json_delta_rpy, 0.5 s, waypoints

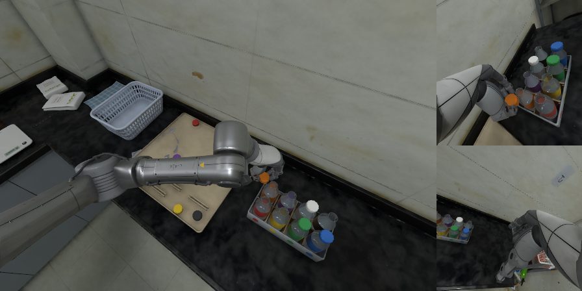R 631 -151 1206, 0 0 -100, 100 0 0, 104, tips 9 -10 133, 25 112 135, 7 113 135, -11 113 131. L 726 230 920, 1 -2 -100, -94 33 -2, 26, tips 15 -28 134, 25 -69 135, 6 -71 135, -12 -46 60. Base. Camera 451 71 1470, 33 50 -80, 81 -58 -3

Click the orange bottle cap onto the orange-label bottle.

{"right": {"position": {"x": 0.2, "y": -0.8, "z": -0.3}, "rotation": {"roll": 0.1, "pitch": 0.0, "yaw": 0.0}}, "left": {"position": {"x": 19.8, "y": -30.3, "z": -4.1}, "rotation": {"roll": -0.4, "pitch": -0.2, "yaw": -5.7}, "grip": 0.10, "thumb": {"thumb_x": 3.0, "thumb_y": -28.0, "thumb_z": -8.9}, "index": {"index_x": -2.5, "index_y": 14.5, "index_z": -5.0}, "middle": {"middle_x": 0.1, "middle_y": 13.8, "middle_z": -6.3}}}
